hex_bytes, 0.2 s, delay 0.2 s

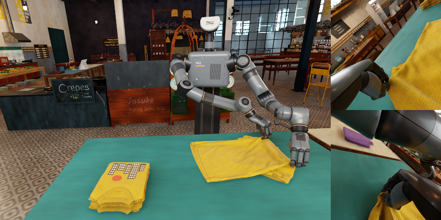R 554 511 1002, 18 98 0, 66 -12 -74, 0, tips 16 45 120, 24 58 125, 6 58 125, -13 52 121. L 554 512 731, 0 100 -8, 38 7 92, 0, tips 17 -45 120, 24 -58 124, 6 -57 124, -13 -53 121. Base. Camera 1367, -1 32 95, 100 3 0

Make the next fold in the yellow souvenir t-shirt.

80480587785A79685FFFF8008008008008008008008008008008008007ED80E87A7BF8267E9FFF800800800800800800800800800800800800800800800
